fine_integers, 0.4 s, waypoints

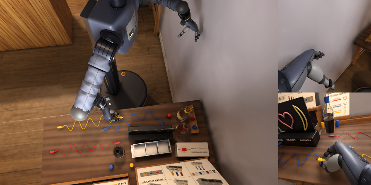R 168 -410 28, 68 23 -70, 30 -95 -2, 2, tips 17 33 124, 16 56 125, 7 45 62, -10 42 56, -22 42 51. L 439 216 298, -4 -20 -98, -98 -16 7, 96, tips 15 12 123, 21 -106 124, 4 -106 125, -13 -107 122, -28 -104 102. Base. Camera 386 -649 1350, -10 33 -94, 94 35 2
16765,-41008,2769,-27457,-4172,-11506,214,1749,3323,12373,1608,5568,12532,682,4506,6239,-965,4199,5609,-2191,4176,5051,43949,21554,29766,22596,-19070,1458,9600,1507,1198,12309,2111,-10565,12424,398,-10618,12530,-1254,-10690,12154,-2813,-10437,10222,0,0,0

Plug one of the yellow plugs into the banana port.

18998,-40427,5495,-27581,1657,-12681,0,2039,6063,11189,2153,2762,11124,680,4503,6218,-1063,4283,5524,-2159,4179,5038,43944,21576,29756,22595,-19069,1460,9600,1502,1195,12310,2112,-10563,12425,397,-10616,12531,-1257,-10692,12153,-2815,-10436,10223,0,0,-2
